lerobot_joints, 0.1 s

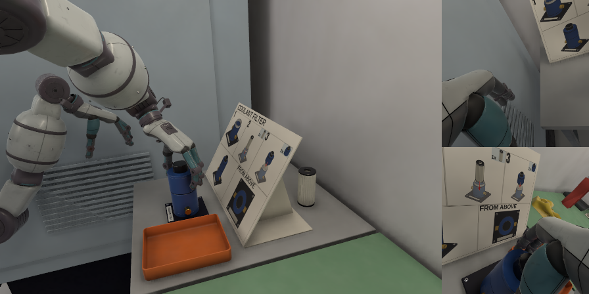R joints -26 134 39 107 -102 85 -42, 718 -390 124, 2 2 -100, 14 -99 -1, 93, tips 22 1 153, 30 115 155, 6 114 155. L joints 55 -23 -22 121 -29 -115 6, 643 -73 161, 0 0 -100, -100 0 0, 119, tips 21 14 152, 30 -130 154, 6 -130 154. Torso joints 405. Base. Camera 332 -1002 481, 62 70 -36, 73 -68 -7
{"right_j1.pos": -26.5, "right_j2.pos": 134.0, "right_j3.pos": 38.7, "right_j4.pos": 107.3, "right_j5.pos": -101.6, "right_j6.pos": 84.8, "right_j7.pos": -42.5, "right_grip.pos": 78, "right_thumb_x.pos": 21.5, "right_thumb_y.pos": 1.0, "right_thumb_z.pos": 153.4, "right_index_x.pos": 30.1, "right_index_y.pos": 114.6, "right_index_z.pos": 154.9, "right_middle_x.pos": 5.9, "right_middle_y.pos": 114.2, "right_middle_z.pos": 154.8, "left_j1.pos": 55.4, "left_j2.pos": -23.4, "left_j3.pos": -22.2, "left_j4.pos": 120.5, "left_j5.pos": -28.9, "left_j6.pos": -115.1, "left_j7.pos": 6.0, "left_grip.pos": 100, "left_thumb_x.pos": 21.4, "left_thumb_y.pos": 13.5, "left_thumb_z.pos": 151.9, "left_index_x.pos": 29.9, "left_index_y.pos": -129.6, "left_index_z.pos": 153.6, "left_middle_x.pos": 5.8, "left_middle_y.pos": -130.1, "left_middle_z.pos": 154.5, "t1.pos": 404.7, "forward.pos": 0.0, "left.pos": 0.0, "turn_left.pos": 0.0}

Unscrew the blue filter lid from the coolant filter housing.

{"right_j1.pos": -30.3, "right_j2.pos": 139.0, "right_j3.pos": 40.7, "right_j4.pos": 97.7, "right_j5.pos": -86.5, "right_j6.pos": 93.7, "right_j7.pos": -25.6, "right_grip.pos": 79, "right_thumb_x.pos": 21.4, "right_thumb_y.pos": 1.0, "right_thumb_z.pos": 153.3, "right_index_x.pos": 30.1, "right_index_y.pos": 114.8, "right_index_z.pos": 154.9, "right_middle_x.pos": 5.9, "right_middle_y.pos": 114.4, "right_middle_z.pos": 154.8, "left_j1.pos": 55.3, "left_j2.pos": -23.5, "left_j3.pos": -22.1, "left_j4.pos": 120.5, "left_j5.pos": -28.8, "left_j6.pos": -115.1, "left_j7.pos": 6.1, "left_grip.pos": 100, "left_thumb_x.pos": 21.4, "left_thumb_y.pos": 13.5, "left_thumb_z.pos": 151.9, "left_index_x.pos": 29.9, "left_index_y.pos": -129.6, "left_index_z.pos": 153.6, "left_middle_x.pos": 5.8, "left_middle_y.pos": -130.1, "left_middle_z.pos": 154.5, "t1.pos": 405.0, "forward.pos": 0.0, "left.pos": 0.0, "turn_left.pos": 0.0}
